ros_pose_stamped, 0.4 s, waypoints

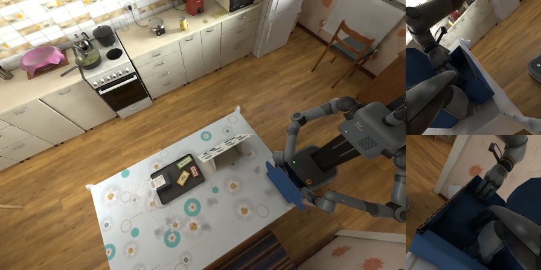R 596 -32 20, 7 1 -100, -4 100 1, 47, tips 17 15 124, 26 78 125, 6 78 124, -15 79 121. L 541 146 27, 7 1 -100, -9 100 0, 4, tips 16 -38 122, 25 -58 124, 6 -59 123, -14 -60 120. Base. Camera 1182 36 1403, -13 -43 -89, -90 42 -7
right_pose: {position: {x: 0.5962, y: -0.0321, z: 0.0198}, orientation: {x: -0.019, y: 0.999, z: 0.007, w: 0.037}}
right_gripper: {position: 0.0466}
right_thumb: {thumb_x: 0.0167, thumb_y: 0.0151, thumb_z: 0.1238}
right_index: {index_x: 0.0264, index_y: 0.0781, index_z: 0.1250}
right_middle: {middle_x: 0.0056, middle_y: 0.0784, middle_z: 0.1242}
right_ring: {ring_x: -0.0154, ring_y: 0.0785, ring_z: 0.1212}
left_pose: {position: {x: 0.5410, y: 0.1458, z: 0.0274}, orientation: {x: -0.046, y: 0.998, z: 0.003, w: 0.036}}
left_gripper: {position: 0.0039}
left_thumb: {thumb_x: 0.0164, thumb_y: -0.0381, thumb_z: 0.1220}
left_index: {index_x: 0.0245, index_y: -0.0580, index_z: 0.1240}
left_middle: {middle_x: 0.0056, middle_y: -0.0590, middle_z: 0.1231}
left_ring: {ring_x: -0.0137, ring_y: -0.0596, ring_z: 0.1204}
base: {forward: 0.0000, left: 0.0000, turn_left: 0.000}

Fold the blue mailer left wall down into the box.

right_pose: {position: {x: 0.5962, y: -0.0334, z: 0.0087}, orientation: {x: -0.018, y: 0.999, z: 0.000, w: 0.037}}
right_gripper: {position: 0.0503}
right_thumb: {thumb_x: 0.0159, thumb_y: 0.0142, thumb_z: 0.1239}
right_index: {index_x: 0.0273, index_y: 0.0835, index_z: 0.1256}
right_ring: {ring_x: -0.0152, ring_y: 0.0787, ring_z: 0.1212}
left_pose: {position: {x: 0.5430, y: 0.1410, z: 0.0226}, orientation: {x: -0.046, y: 0.998, z: 0.003, w: 0.036}}
left_gripper: {position: 0.0000}
left_thumb: {thumb_x: 0.0204, thumb_y: -0.0620, thumb_z: 0.1116}
left_index: {index_x: 0.0235, index_y: -0.0421, index_z: 0.1173}
left_middle: {middle_x: 0.0056, middle_y: -0.0534, middle_z: 0.1207}
left_ring: {ring_x: -0.0137, ring_y: -0.0567, ring_z: 0.1194}
base: {forward: 0.0000, left: 0.0000, turn_left: 0.001}
